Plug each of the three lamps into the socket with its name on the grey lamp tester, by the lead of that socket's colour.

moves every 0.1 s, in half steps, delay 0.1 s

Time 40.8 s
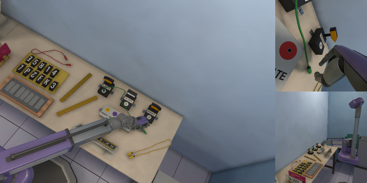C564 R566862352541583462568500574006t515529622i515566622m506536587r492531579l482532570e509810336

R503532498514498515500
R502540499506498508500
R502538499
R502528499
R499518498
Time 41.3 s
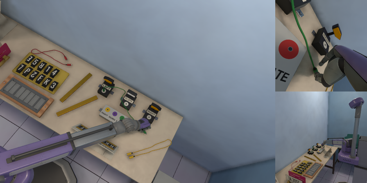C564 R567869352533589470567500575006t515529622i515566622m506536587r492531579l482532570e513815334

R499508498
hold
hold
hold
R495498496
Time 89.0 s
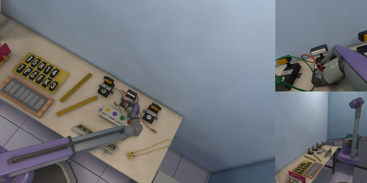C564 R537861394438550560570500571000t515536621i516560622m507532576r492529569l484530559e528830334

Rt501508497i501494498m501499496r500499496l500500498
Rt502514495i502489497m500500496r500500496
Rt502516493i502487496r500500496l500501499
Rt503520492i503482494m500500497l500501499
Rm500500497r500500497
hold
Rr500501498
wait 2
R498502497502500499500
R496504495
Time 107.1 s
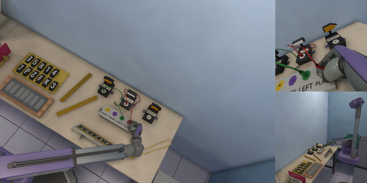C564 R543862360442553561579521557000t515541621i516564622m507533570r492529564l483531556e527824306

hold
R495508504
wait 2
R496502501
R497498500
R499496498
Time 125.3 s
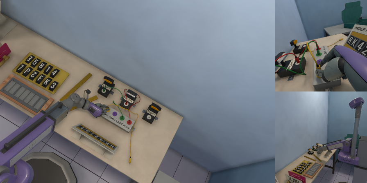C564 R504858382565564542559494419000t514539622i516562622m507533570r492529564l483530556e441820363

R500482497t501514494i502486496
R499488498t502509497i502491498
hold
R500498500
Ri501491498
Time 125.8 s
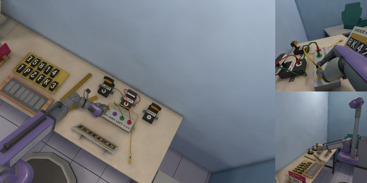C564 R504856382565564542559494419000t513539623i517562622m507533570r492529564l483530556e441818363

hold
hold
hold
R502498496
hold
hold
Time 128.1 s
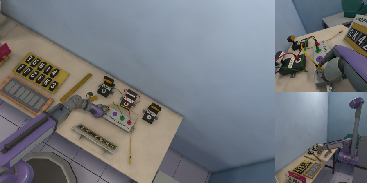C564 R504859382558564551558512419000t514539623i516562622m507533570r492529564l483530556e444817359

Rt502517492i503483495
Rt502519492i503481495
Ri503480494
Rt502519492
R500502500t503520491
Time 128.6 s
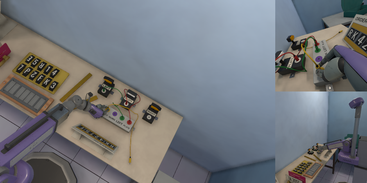C564 R504860382558564551558512419000t514539623i516561622m507533570r492529564l483530556e443817359

R501506502
R503510500
R503512500
R500514500
R500514500500500500500
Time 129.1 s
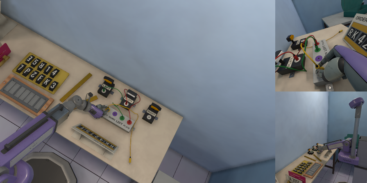C564 R504861382558564551558512419000t515539623i517561622m507533570r492529564l483530556e444818359

R501516502
R502518503
R502516503t499519491
R502514503
Rt501516493i502484495
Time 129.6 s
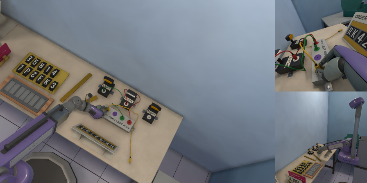C564 R503863382558564551558511419000t515541622i517560622m507533570r492529564l483530556e443820359

R505506506t504508497i500492497m500500501r499501499l501501502
Rm500500502r499501500l500501503
Rt503503499i500497499m500500504r499501502l500500504
Rm500501503r500500503l500500502
R505502504t501501500i500498500m500500502r500500501
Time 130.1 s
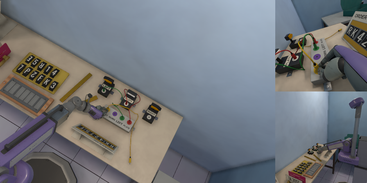C564 R503863381558564551558511419000t512546620i516559621m507533571r492530566l483531558e443820359

R502500499t499500500i500499500m500500499r500500498l501500498
R502498499t500499500
R502500499t500499500i500500499
R504496502496500498500t500499500i500501500
R508492504492500493500t500498500i500502500
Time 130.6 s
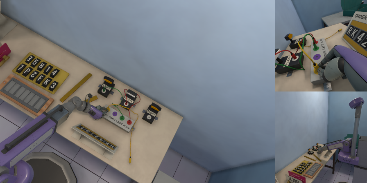C564 R503863381558564551558511419000t512545620i516560622m507533571r492529566l483531557e443820359

R509486506488500491500t501492500i500507500m500500502r500500501l500500502
R512486506487500490500t504485501i500512500m500500506r500500503l500499505
R511488504490500493500t506481502i499513500m500499509r500502505l499501507
Rt505482502i499508501m500502509r499502506l500500507
R502496499499500498500t501494501i499502501r499502505l500502508
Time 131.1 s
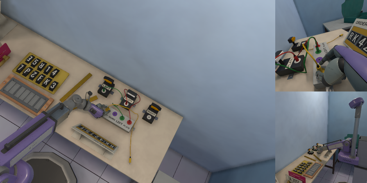C564 R505861382562565545559501419006t514531621i516571622m507533576r492530569l483530561e443820362

Rt500501500i500498500m499503506
Rt499504500i500497500r500500502l500501506
Ri500496500m500501504r500499503l500501504
R500500497t500504501i500494500
hold
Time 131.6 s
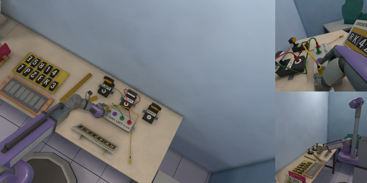C564 R505860382562564545559500419013t515526622i515572623m506536585r491532577l482532569e443820362

Rt500504500i501494499
R500498497t500504498i501494499
Rt501515494i502483496m500499497r500499497l501500498
Rt499501500i499501500m500500501r500500499l500500501
Rt499495502i499506501
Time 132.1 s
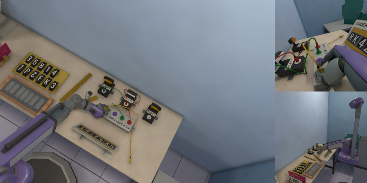C564 R505860382562564545559500419000t516533620i516560622m507536586r491531578l482532570e443820362

Rt501507498i501496499m499500500r500500499l501500500
Rt502521491i503481494m500498496r500499496l502499496
Rt502521492
Rt502514495i502487497m500498496r500499496l502500496
Rt502510496i502490497m500498496r500499496l502500496
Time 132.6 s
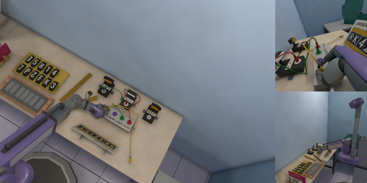C564 R505861382562564545559500419000t515536620i516560621m506534583r491530575l482531567e443820362

Rt501508497i501492498m500499496r500499496l501500496
Rt501508497i501493498m500499496r500499496l501499496
Rt501508497i501494498m500499496r500499496l501499496
Rt501507498i501495499m500499496r500499496
Rt501509497i501493498m501499496r500499496l500500498
Rt502513495i502488497m501500496r500500496l500501499
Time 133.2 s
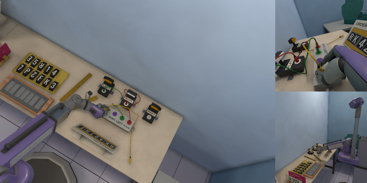C564 R505860382562564545559500419000t515536620i516560622m507532574r492528568l483530558e443820362

Rt502514494i502487496l500501499
Rt502519493i503482494m500500497r500500497
Rm500500497r500500497
hold
Ri502482494
hold
R500502500
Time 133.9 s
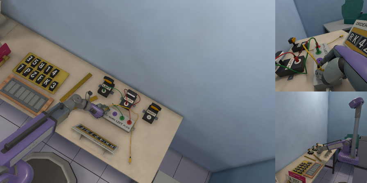C564 R505860382562564545559500419000t515537621i517560622m507532570r492528565l483531557e443820362

R498506501499500498500
R498508501
R498512501497500500500
R498514501
R500518500
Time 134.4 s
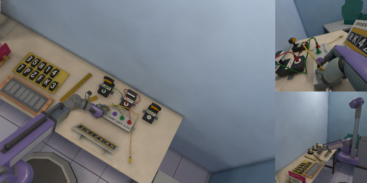C564 R505861382563564544558499419000t517537621i517560622m507532570r492528565l483531557e443821362

R501518502500500500500
R503516500
Rt498517494r500501498l501500500
hold
hold
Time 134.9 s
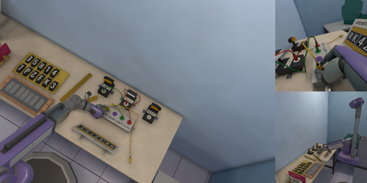C564 R504863382563564544559498419000t519537621i517560622m507532570r492529564l483531556e443823362

R502504499
R502500499
R500496497
R500494497
Rt498518492i503480493
R498496497
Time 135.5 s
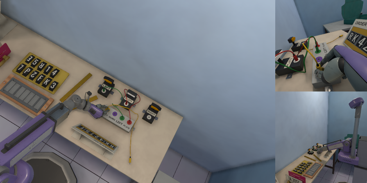C564 R504862382563564544559499419000t517537622i517560622m507532570r492529564l483531556e442822362

hold
hold
R500496497
R500498497t499509496i500490497r500500499
R500500497t501500500i500501500r500499500
R500502497t501500500r499500500
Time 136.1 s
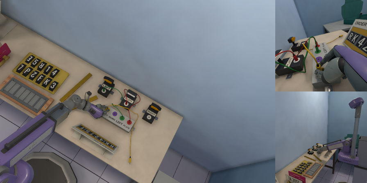C564 R504862382563564544558499419000t517536622i517560622m507532570r492529564l483531556e442822362

Rt500499500r500500499
R499498498i501500500r500501500
R495492496t499499499i500501500
R488474491t499495500i499505501m500500501l500500501
R483448488t499491500i498509501m499501508r499500503l499500505
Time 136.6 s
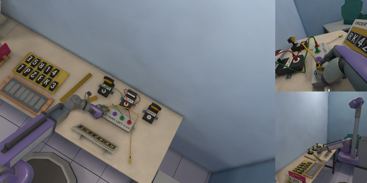C564 R504862381563564544558498419000t517534621i518563622m507532570r492529565l484531556e441821361

R481420484i498507501m499501511l500499507
R480400483t499495500i499503500m499502511r499501510l499501507
R481398484i499500500m500503509l500501505
R486418488m500503505r500502506l500501503
R491446492t499500500m500501503r500501503l500501506
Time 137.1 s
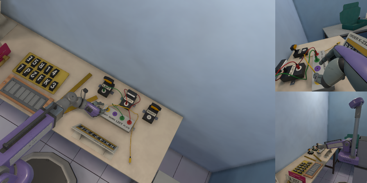C564 R499843378562565544559499419011t516526622i516570623m506534583r491530574l482531564e437806357

R496474495m500501502r500501502l500501506
hold
hold
hold
R506490501498498501500t500503500i500496499
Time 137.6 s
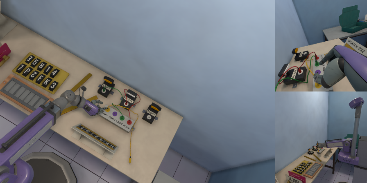C564 R498836377563564544558498419012t515526622i515570623m506536586r491531578l482532570e436800356

R512478503496496505500i500493499
R525462506493492510500t501513496i502484497m500499498r500499497l500500498
R533448508488490517500t500501500i500499500m500500501r500500499l500500501
R544436502483486520500t500507498i500498499m500500499l500500501
R552430493480482523500t502516494i502488496m500499497r500499496l501500498
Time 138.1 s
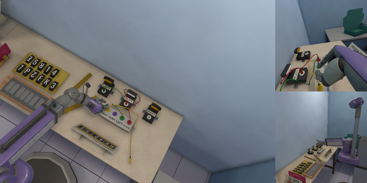C564 R503829379554572543563498422000t515533620i516560622m506535586r491531577l482532569e441792357

R560438477476480525500t500497501i500505501m500501501r500500501l500501501
R564450459475480526500t500504499i500498500m500500499r500499499l501500500
R566468438474480525500t499489504i498513503m500501503r500501502l500501503
R564484422472480523500t499494502i499505501
R567492412471480522500t499493502i499506501
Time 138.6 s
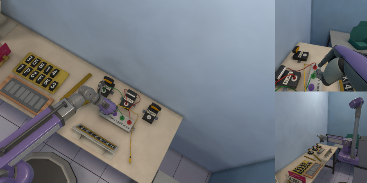C564 R517817369530589533575499434000t515535620i516562622m507536586r492531578l482532570e459775352

R567496409470480523500l500500501
R566496408468480521500
R566498408468480521500
R564498409469480518500
R565498411468480517500
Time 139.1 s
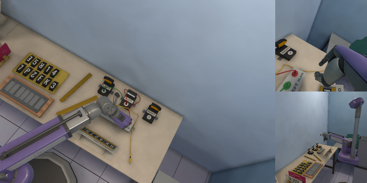C564 R534817344506599510586500450006t515530622i515566623m507536587r492532578l482532571e484768336

R559504413466480515500
R555512416465480516500
R545530426464480515500
R533546435464480512500
R519568446466480511500
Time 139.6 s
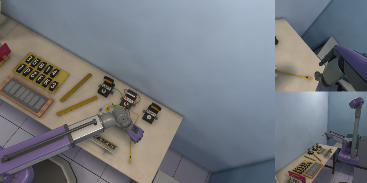C564 R545821326494599484593500464006t515530622i515566623m507536587r492532578l482532571e497770329

R508584454466480511500
R500598460464478509500
R497602462463478508500
R495604464462480506500
R495600466465482506500
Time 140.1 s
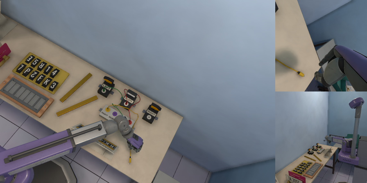C564 R546843314491589455598500481006t515530622i515566623m507536587r492532578l482532571e500790328

R496588471470484503500
R496570475477486502500
R497548482483490500500
R496532488488494501500
R498516494
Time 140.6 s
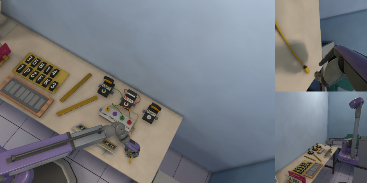C564 R546860307495576436600500493006t515530622i515566623m507536587r492532578l482532571e499811328

hold
hold
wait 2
R499516498
R499536496
R500546493
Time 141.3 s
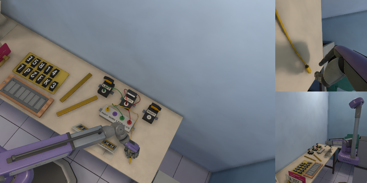C564 R546863306496575435600500493006t515530622i515566623m507536587r492532578l482532571e499814328

R500544493
R498534494
R498522497
R499510498
hold
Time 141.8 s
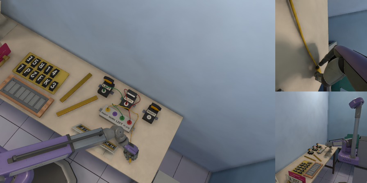C564 R546872305496575434600500493006t515530622i515566623m507536587r492532578l482532571e499822327

hold
Rt501501501i500498500
Rt501504500i501495499
Rt501505500
Rt501505500
Rt501504500i499503500
Rt501504500i499504501
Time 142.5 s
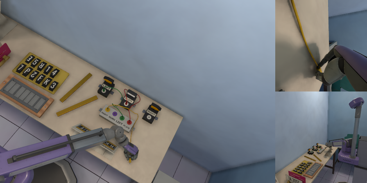C564 R546873305495575435600500493000t514534622i516561622m507536587r492532578l482532571e499823327

Rt501499500
hold
Ri500498500
Ri501496499
Ri501495499
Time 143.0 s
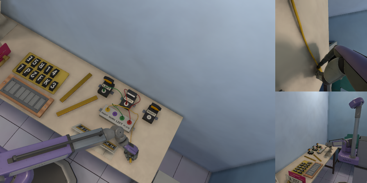C564 R546873305496575435600500493001t514534622i515565623m507536587r492532578l482532571e499823327

Ri500498500
Ri499503500
Rt502504499m500500499r500499499l501500500
Rt503512497i501495499m500499496r500499496l501499497
Rt503516495i502489497m500498496l502499496
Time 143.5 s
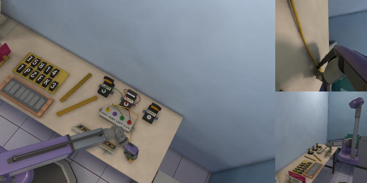C564 R546873305496575435600500493001t514534622i516563622m507536587r492532578l482532571e499823327

Rt502511497i501491498m500498496r500499496
Rt502507498i501494499m500498496r500499496l502500496
Rt501506498m500498496r500499496l501499496
Ri501493499m500498496r500499496l501499496
Rt501509497i501491498m500499496r500499496l501499496
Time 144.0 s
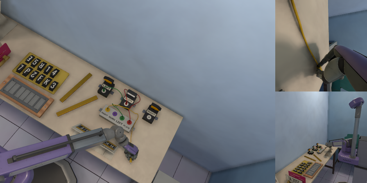C564 R546873305496575435600500493000t514538621i516563622m506534582r492530573l483531564e499823327

Rm500499496r500499496l501500496
Rm500499496r500499496
Rm500499496r500499496l500500498
R499496498m500499496r500499496l500501498
R499492498m501499496r500500496
R499474498m501499496
R499452498504498499500
